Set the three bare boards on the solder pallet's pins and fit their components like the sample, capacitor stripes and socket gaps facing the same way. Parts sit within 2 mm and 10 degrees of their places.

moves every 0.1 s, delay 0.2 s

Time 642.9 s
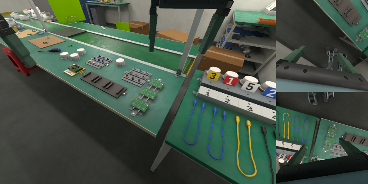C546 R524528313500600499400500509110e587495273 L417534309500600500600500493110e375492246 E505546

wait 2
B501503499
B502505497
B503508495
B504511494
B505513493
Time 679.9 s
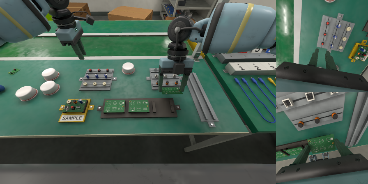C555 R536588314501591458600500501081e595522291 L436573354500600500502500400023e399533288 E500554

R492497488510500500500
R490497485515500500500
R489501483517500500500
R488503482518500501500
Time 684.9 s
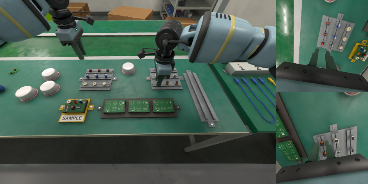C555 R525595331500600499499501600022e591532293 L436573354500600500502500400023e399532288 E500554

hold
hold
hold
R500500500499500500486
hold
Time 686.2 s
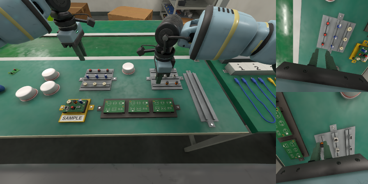C555 R523590330500600499499501600011e591529293 L436575354500600500502500400023e399533288 E500554

R456495475 L500510499
R455499473 L500509499
R455500474 L500509500
R455501474 L500509500
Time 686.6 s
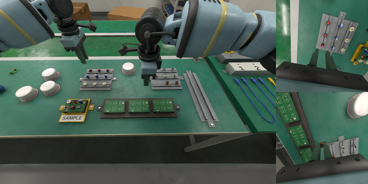C555 R505585319501600499499501600011e578526296 L436580354500600500502500400023e398536288 E500554

R454503474 L500508500
R455505474e461498500 L500506500
R461510477 L501503500
R472516484 L501501500
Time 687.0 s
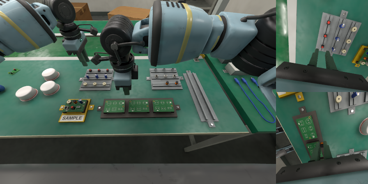C555 R485586308501600499499501600011e561526297 L436583354500600500502500400023e398537288 E500554

R483516491 L501505500
R493510497 L500513500
R499505499 L500515500
hold
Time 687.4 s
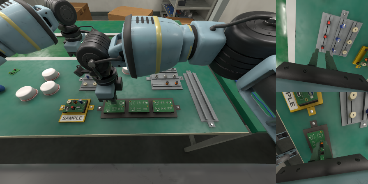C555 R477591303501600499499501600011e553528297 L437585354500600500502500400023e398538288 E500554

L500501500
hold
R500500500
R500501500 L500503500
L500508499
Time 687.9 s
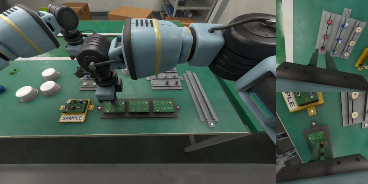C555 R477592303500600499499501600011e553529297 L437588354500600500502500400023e398540287 E500554

R501502500 L500511499
R500503500 L500512499
R500504500 L501512499
R500504500 L501510500
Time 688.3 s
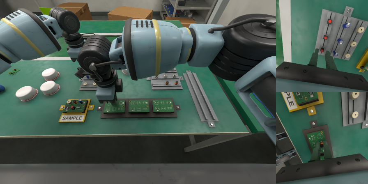C555 R477593303500600499499501600011e553529297 L437592354500600500502500400023e397542287 E500554

R500503500 L500506500
hold
hold
hold
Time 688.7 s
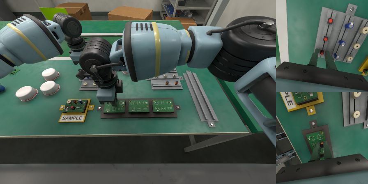C555 R477594303500600499499501600011e553530297 L437595354500600500502500400023e397543287 E500554

R500501500500500500504 L500500500500500500485
hold
hold
hold
R500494500 L500495500
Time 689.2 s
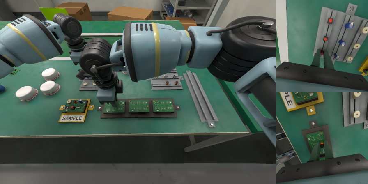C555 R477594303501600499499501600015e553530297 L437595353500600500502500400011e397543287 E500554

R500483500 L500487500
R505481504 L504479495
R513489511 L510474486
R521495518500500500508 L518477475
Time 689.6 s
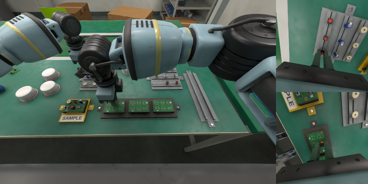C555 R477590303500600499499501600015e554527297 L437592353500600500502500400011e397541287 E500554

R527497523 L526487464e488494493
R530497525 L530495457e489497493
R531498525 L531498454e491500494
R531498526 L532499454e496501497
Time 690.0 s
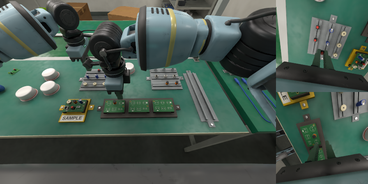C555 R487587311500600499499501600023e563527297 L446583341499600500502500400011e393538284 E500554

R531500526 L532501454
R531499526 L532501455
R531501525 L531502455
R531501526 L532503455
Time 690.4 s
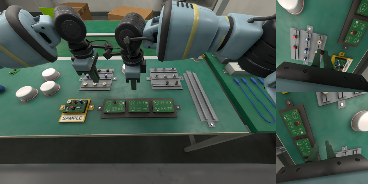C555 R500587323500600499499501600023e573527297 L459583322499600501502501400011e392540284 E500554

R531501526 L532506455e515501509
R531503525 L527507461
R531505525 L519507472
R527509523 L511508484
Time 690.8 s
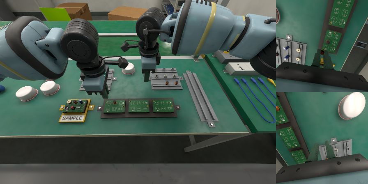C555 R512587332500600499499501600023e579528296 L471585305499600501502501400011e397540287 E500554

R521516518 L505510493
R514516512 L501508498
R506509505 L500504500
hold
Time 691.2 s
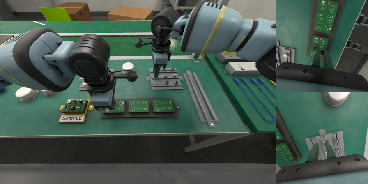C555 R524592342500600499499502600023e584532295 L476589296499600500502500400011e400543289 E500554

hold
hold
R500502500 L500504501
R499504500 L500508501
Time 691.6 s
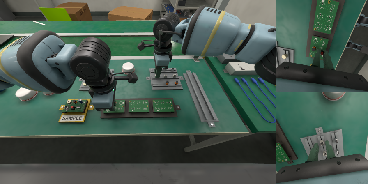C555 R525594343500600499499501600023e585533295 L476589296499600500502500400011e400543289 E500554

R499505500 L499508501
R500505500 L499505501
R500504500 L500504500
R500503500 L501504500
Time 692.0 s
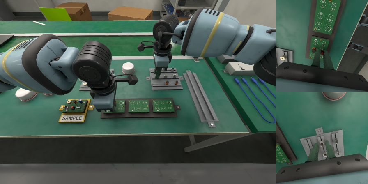C555 R525595343501600499499501600023e584533295 L476592297499600500502500400011e400544288 E500554

R500502500
L500501500
hold
hold
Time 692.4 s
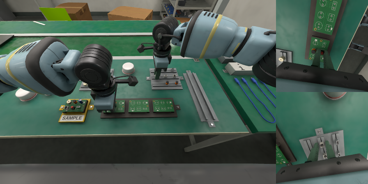C555 R525596343501600499499501600023e584534296 L476593297499600500502500400011e400545288 E500554

R500500500500500500486 L500501500500500500504
hold
L500500500
hold
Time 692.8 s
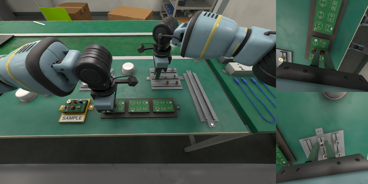C555 R525596343501600499499501600011e584534295 L476593297499600500502500400015e400545288 E500554

hold
R500500501500500500497
R500495501500500500505 L500494500
R500487500e499490500 L500483500
R495478495 L495480504
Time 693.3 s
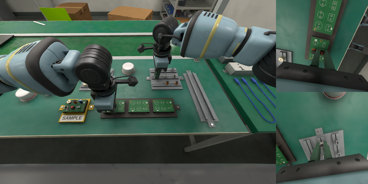C555 R525596343501600499499501600011e584534295 L476593297499600500502500400015e400545288 E500554

R487474488 L487487511
R476478479 L478494519500500500513
R465487470 L469497526
R459496464 L465498530e476496485
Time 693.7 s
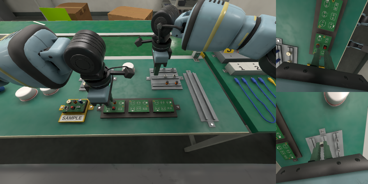C555 R519586338500600499499501600011e583528295 L471586301499600500502500400019e396541286 E500554

R457498463 L464499530
R457499464 L464500530
R458500464 L464501530500499500500
R457501463 L463502531
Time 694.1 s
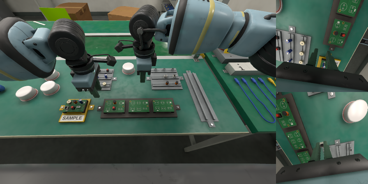C555 R501585323501600499499501600011e573526297 L456586314500600500501500400028e387541280 E500554

R457501463 L463505531
R457503463e464498499 L468510527
R457506463e462498497 L477517521
R464507469 L486517512
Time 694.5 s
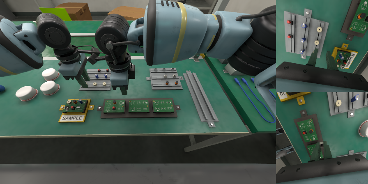C555 R483585307501600499499501600011e559525297 L441588327500600500502500400028e382542277 E500554

R474507478 L494509505
R485510487
R494514495
R499513500
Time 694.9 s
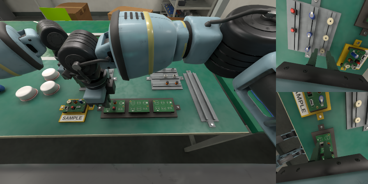C555 R471589297501600499499501600011e547526296 L437592330500600500502500400028e382544276 E500554

R501507501
hold
hold
R500500500 L500500500
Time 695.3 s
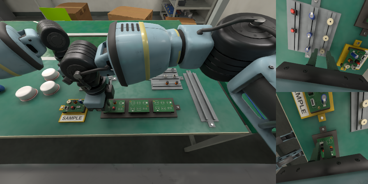C555 R471592297500600499499501600011e547528296 L437592330500600500502500400028e382544276 E500554

L500501500
R500501500 L500503500
R500502500 L501505500
R500503500 L501505500
R500503500 L500504500
R500504500 L499503500
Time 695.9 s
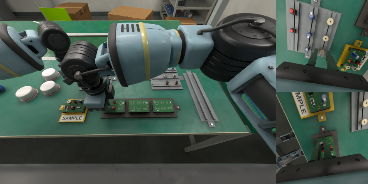C555 R471593297500600499499501600011e547528296 L437593330500600500502500400028e382544276 E500554

R500504500 L500502500
L500501500
hold
hold
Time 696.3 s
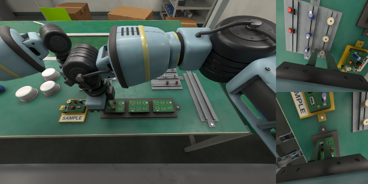C555 R471594297500600499499501600011e547529296 L437595330500600500502500400028e382545276 E500554

R500500500500500500510 L500500500500500499485
R500500500500500500504
L500500500500500500500
hold
R500494500
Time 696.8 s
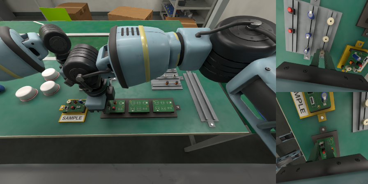C555 R471594297500600499499501600015e547529296 L437595330501600500502500400016e382545276 E500554

R500484500 L500500500500500500497
R504481505 L500495500
R512489513 L500487500e500491501
R521495523500500500503 L505479497
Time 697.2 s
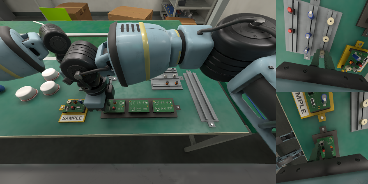C555 R471591296500600499499501600015e547528296 L437595330500600500502500400016e382545276 E500554

R530497532 L513475490
R535497538 L521478483
R536498539 L526488479
R536498539 L528496477
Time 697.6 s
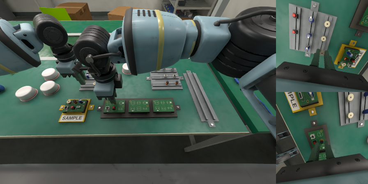C555 R479587306500600499499501600018e555526297 L440587328500600500502500400016e382541276 E500554

R536499539 L529499477
R536500539 L529500476e510498508
R536500540 L529501476
R536501539 L529502477500501500500
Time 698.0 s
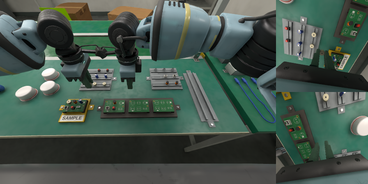C555 R497587325500600499499501600018e569528297 L453584317500600500502500400016e387540280 E500554

R536502539 L529505477
R536503539 L526506479
R536504539 L521507483
R531508534 L514509489
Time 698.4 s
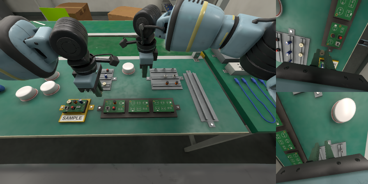C555 R512587342500600499499501600018e575530297 L465585307500600501501501400016e393541285 E500554

R522514525 L506512495
R512514514 L501511499
R505507506 L499506500
hold
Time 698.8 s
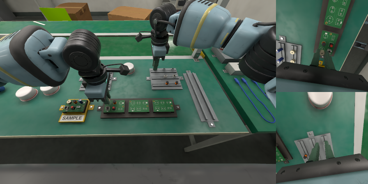C555 R523591354500600499499501600018e575533297 L470589303500600500502500400016e395543286 E500554

L500500500
hold
R499502500 L500501501
R499504500 L500503500
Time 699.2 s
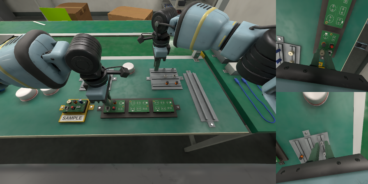C555 R525593355501600499499501600018e575534297 L470590303500600500502500400016e395544286 E500554

R500506499 L500504500
R500506500 L500503500
R500506500 L500503500
R500504500 L500504500
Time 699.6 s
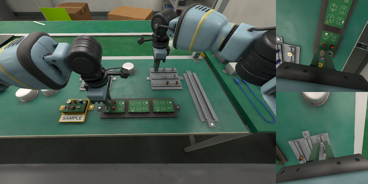C555 R525595355501600499499501600018e575535297 L470592303500600500502500400016e395545286 E500554

R500503500 L500504500
hold
hold
hold
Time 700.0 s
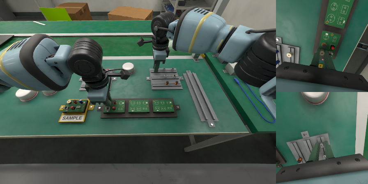C555 R525596355501600499499501600018e575535297 L470593303500600501502501400016e395545286 E500554

R500500500500500500488 L500501500499500500503
hold
hold
hold
R500495500 L500494500e498494500
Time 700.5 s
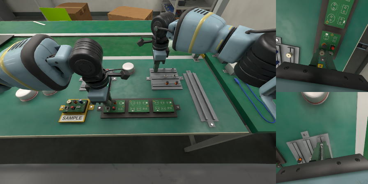C555 R525596355501600499499501600006e575535297 L470593303500600500502500400019e395546286 E500554

R500487500500500500497e501490499 L500483500e499488501
R496478495 L497480503
R490473486 L492487509
R483478476500500500506 L486494516500500500505
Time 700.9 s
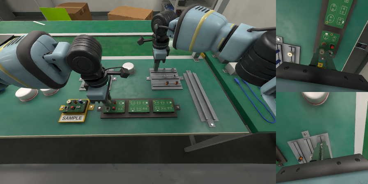C555 R525594355501600499499501600006e575533297 L470590303500600500502500400019e395543286 E500554

R477488467 L483498520
R474496462 L482499521
R473498462 L482499521
R473499462 L481498522
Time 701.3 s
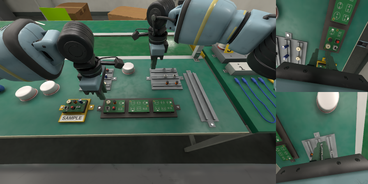C555 R516585344501600500499500600006e577527296 L464586310500600499501499400024e392541284 E500554

R473499461 L481499522
R473500461 L482500521
R473500462e487495501 L482500521
R472501462e484495501 L481500521501499500500
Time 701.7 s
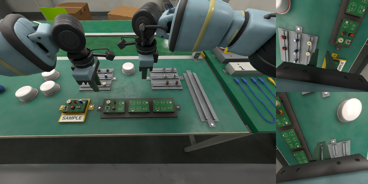C555 R506584329501600499499501600006e576526296 L457585319500600499501499400024e389541282 E500554

R472502461e482496501 L481500522
R472504461e480499501 L481501522
R473505462500501500500e478500501 L482501522
R476506467e480500500 L482502521e500497500
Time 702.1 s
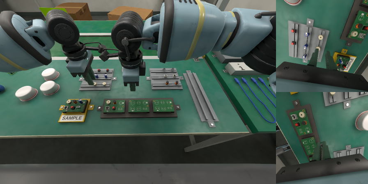C555 R493585310501600499499501600006e567524297 L448585329500600500502500400024e388541281 E500554

R482507475e484501500 L482504521e501497500
R489509485e490503500 L483506520e502499501
R496516493e496508501 L486512516
R500514499 L491509511
